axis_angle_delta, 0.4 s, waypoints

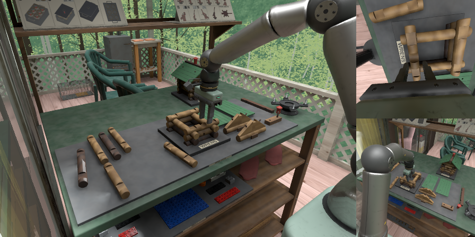R 549 113 113, 3 1 -100, 100 -2 3, 37. Camera -55 643 504, 75 -50 -44, -55 -83 0

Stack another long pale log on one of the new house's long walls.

position: 4.8 8.7 2.2; rotation: 0.18 -0.14 -0.97 25.1
